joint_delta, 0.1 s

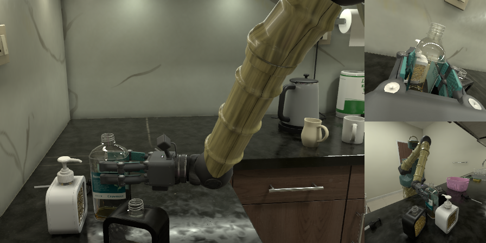R joints 131 -15 -27 122 2 73 -151, 824 -399 136, 98 -20 -2, -20 -98 0, 53. Torso joints 543. Camera 750 376 455, -11 -96 -27, -99 11 0

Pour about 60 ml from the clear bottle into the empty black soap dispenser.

R488499500496514520495490
